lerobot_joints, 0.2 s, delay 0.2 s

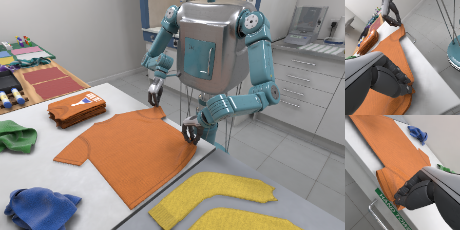R joints 30 24 -61 124 3 -90 53, 382 -53 856, 0 0 -100, 98 22 0, 0, tips 14 42 124, 22 49 125, 3 49 125. L joints 31 32 -13 85 72 -93 -71, 463 267 855, 0 0 -100, -8 100 0, 3, tips 14 -33 126, 21 -50 125, 5 -52 126. Torso joints 329. Base. Camera 941 654 1364, -58 -61 -54, -72 69 0
{"right_j1.pos": 29.7, "right_j2.pos": 24.0, "right_j3.pos": -60.7, "right_j4.pos": 124.2, "right_j5.pos": 3.3, "right_j6.pos": -90.4, "right_j7.pos": 53.4, "right_grip.pos": 0, "right_thumb_x.pos": 13.6, "right_thumb_y.pos": 41.8, "right_thumb_z.pos": 124.0, "right_index_x.pos": 21.8, "right_index_y.pos": 49.4, "right_index_z.pos": 125.4, "right_middle_x.pos": 2.5, "right_middle_y.pos": 48.7, "right_middle_z.pos": 124.8, "left_j1.pos": 31.3, "left_j2.pos": 32.4, "left_j3.pos": -12.9, "left_j4.pos": 85.1, "left_j5.pos": 71.9, "left_j6.pos": -93.3, "left_j7.pos": -71.3, "left_grip.pos": 3, "left_thumb_x.pos": 14.2, "left_thumb_y.pos": -32.9, "left_thumb_z.pos": 125.7, "left_index_x.pos": 20.9, "left_index_y.pos": -49.8, "left_index_z.pos": 125.4, "left_middle_x.pos": 4.6, "left_middle_y.pos": -52.4, "left_middle_z.pos": 125.8, "t1.pos": 329.2, "forward.pos": 0.0, "left.pos": 0.0, "turn_left.pos": 0.0}

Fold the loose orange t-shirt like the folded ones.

{"right_j1.pos": 25.5, "right_j2.pos": 27.1, "right_j3.pos": -62.1, "right_j4.pos": 130.7, "right_j5.pos": 0.0, "right_j6.pos": -92.4, "right_j7.pos": 55.0, "right_grip.pos": 0, "right_thumb_x.pos": 20.5, "right_thumb_y.pos": 79.4, "right_thumb_z.pos": 102.5, "right_index_x.pos": 17.3, "right_index_y.pos": 22.3, "right_index_z.pos": 109.6, "right_middle_x.pos": 5.1, "right_middle_y.pos": 36.3, "right_middle_z.pos": 117.2, "left_j1.pos": 24.4, "left_j2.pos": 33.9, "left_j3.pos": -11.3, "left_j4.pos": 95.0, "left_j5.pos": 72.4, "left_j6.pos": -92.5, "left_j7.pos": -66.9, "left_grip.pos": 0, "left_thumb_x.pos": 16.0, "left_thumb_y.pos": -49.1, "left_thumb_z.pos": 121.2, "left_index_x.pos": 20.2, "left_index_y.pos": -43.1, "left_index_z.pos": 122.7, "left_middle_x.pos": 4.8, "left_middle_y.pos": -48.2, "left_middle_z.pos": 123.8, "t1.pos": 329.2, "forward.pos": 0.0, "left.pos": 0.1, "turn_left.pos": 0.0}
